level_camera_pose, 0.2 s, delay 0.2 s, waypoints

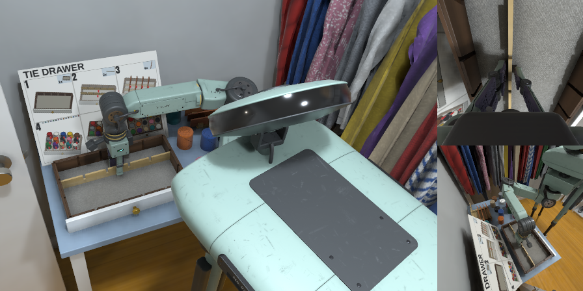R -193 1022 859, 0 100 0, 45 0 -89, 17. Base. Camera 1056, 9 72 69, 99 -12 0
R452756465500600500545500411017 B500500500

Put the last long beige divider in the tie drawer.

R457739469500600500544500410017
